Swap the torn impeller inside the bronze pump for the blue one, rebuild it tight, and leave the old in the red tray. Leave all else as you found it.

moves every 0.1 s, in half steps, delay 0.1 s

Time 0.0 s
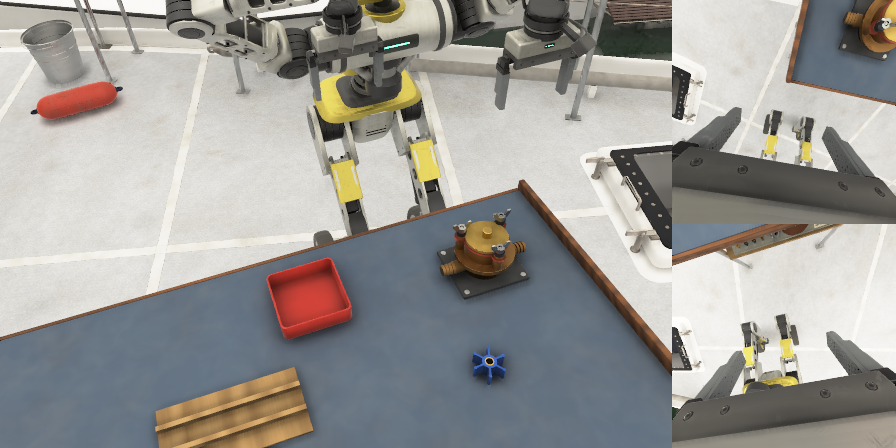C546 R494656485500600500404500472110e425617499 L576655467500600500404500472110e606614531

hold
B504500504
B515500514
B530501528
B544502541
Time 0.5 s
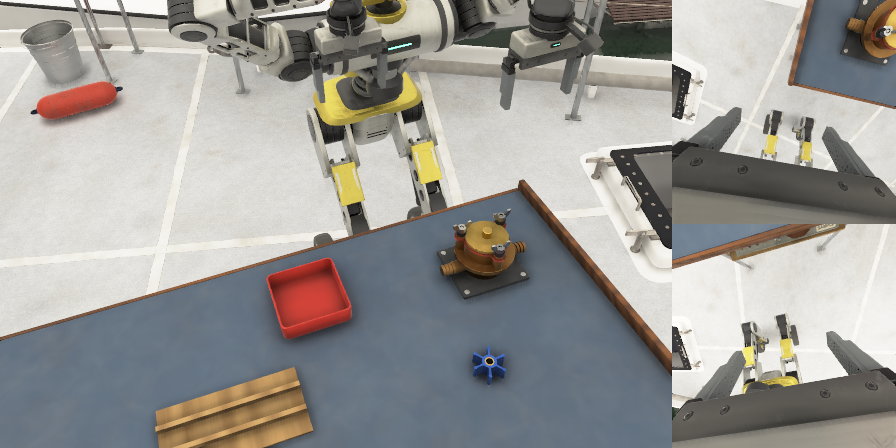C546 R497656481500600500405500470110e427617495 L580655465500600500405500470110e607614531

R503502497 L504502499 B554502550
B559502555
R502500499 B559503555
B555503551
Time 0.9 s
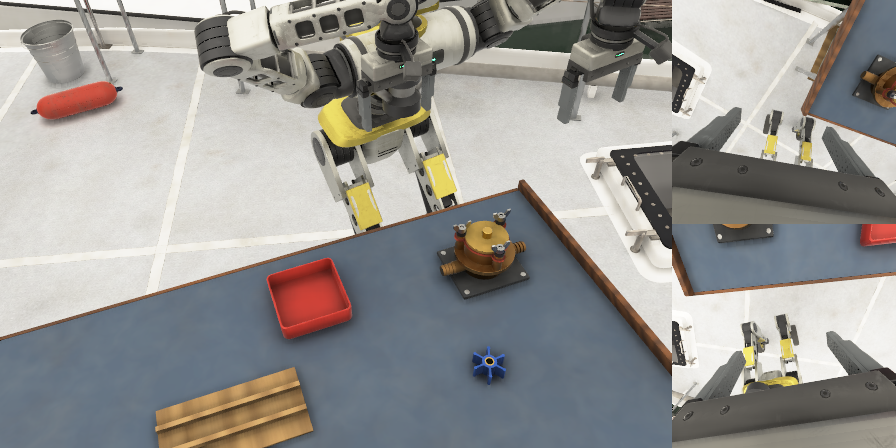C546 R519656458500600500410500456110e445617464 L603655455500600500410500456110e619614524

B546502544
B535501533
B520501520
L498498501
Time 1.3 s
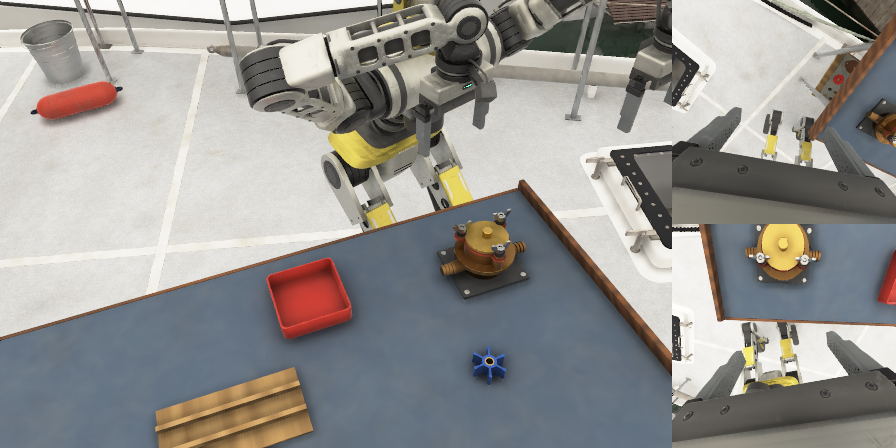C546 R539656442500600500416500445110e467617436 L622656449500600500416500445110e631614519

L496498501
R496500501
hold
hold
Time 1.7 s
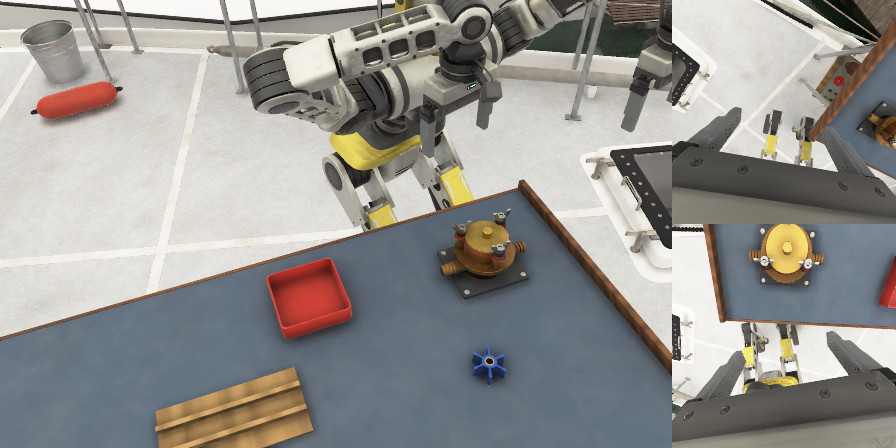C546 R539656442500600500417500445110e469617434 L622655449500600500417500445110e632614519

hold
R506502481500496500500
R514506460500490500500
R528512424500488500500
R538518397500486500500e538516473
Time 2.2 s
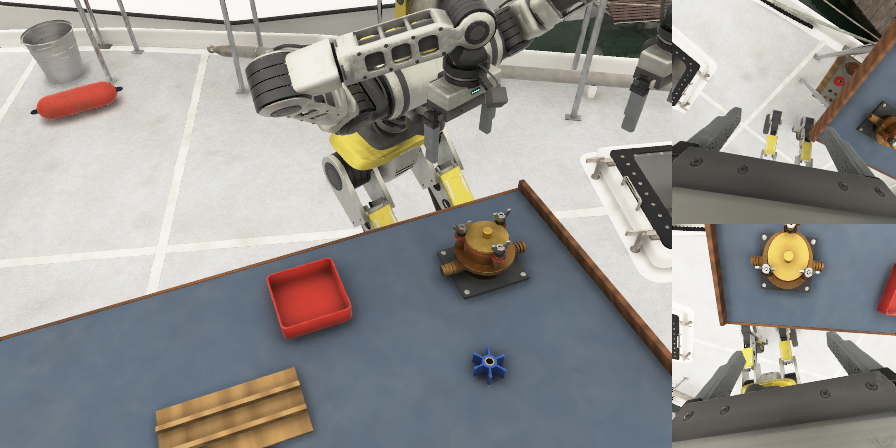C546 R541657438500600500418500442110e470618433 L623655449500600500417500445110e632614519

R542524383500486500500e546516473
R540528388498486501500e546518474
R526536424498486501500
R512538465497488499500
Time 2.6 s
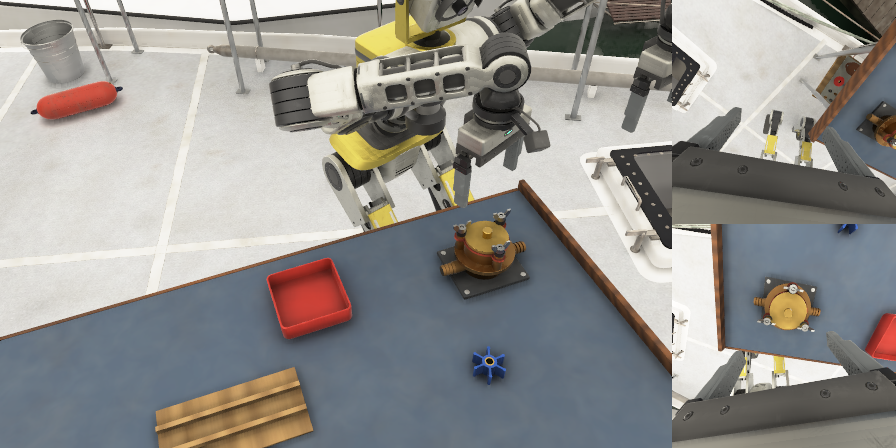C546 R549661415500600501425500434110e479622427 L623655449500600500417500445110e632614519

R503522491
R501508497500498500500
hold
hold
